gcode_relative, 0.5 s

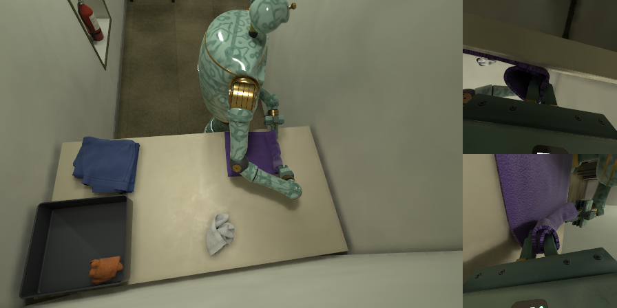R 321 -316 38, -22 79 -57, -33 49 81, 14. L 295 -125 27, 25 -89 -37, 96 27 0, 6. Base. Camera 20 -831 1186, 3 43 -90, 99 14 10

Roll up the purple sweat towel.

T1 G91 G1 X7.7 Y-28.7 Z9.6 A1.3 B0.6 C-0.1 S13.6
T2 G91 G1 X0.0 Y0.0 Z0.0 A0.0 B0.0 C0.0 S3.3
